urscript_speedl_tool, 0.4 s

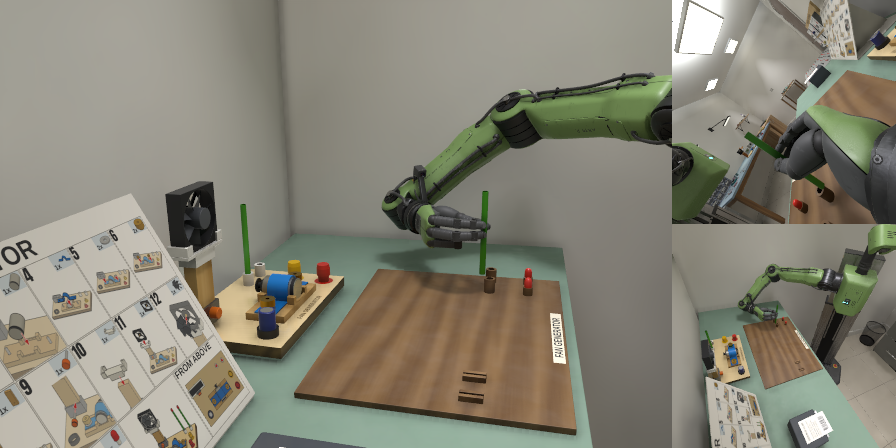R 240 303 1042, 86 2 -51, -51 1 -86, 6, tips 15 37 124, 23 58 125, 6 58 125, -10 43 56. Base. Camera 428, -1 27 96, 100 3 0

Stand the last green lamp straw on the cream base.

speedl(in_tool([-0.001, 0.048, -0.162, -0.58, -0.33, 0.09]), a=5)
rq_move(255)
set_thumb([0.000, 0.000, 0.000])
set_index([0.000, 0.000, 0.000])
set_middle([0.000, 0.000, 0.000])
set_ring([0.000, 0.000, 0.000])
set_base([0.000, 0.000, 0.000])
